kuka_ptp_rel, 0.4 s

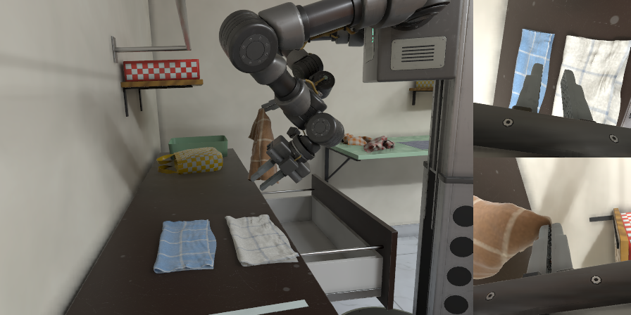R joints 95 1 -134 136 -18 -100 59, 443 4 1099, 84 45 -31, 29 11 95, 2. L joints 79 26 -147 132 -67 -97 130, 416 279 927, 77 -5 -63, -62 -25 -74, 24. Torso joints 862. Base. Camera 254 1085 1162, 26 -94 -20, -97 -26 -4

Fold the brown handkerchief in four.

R: GRIP(3.1)
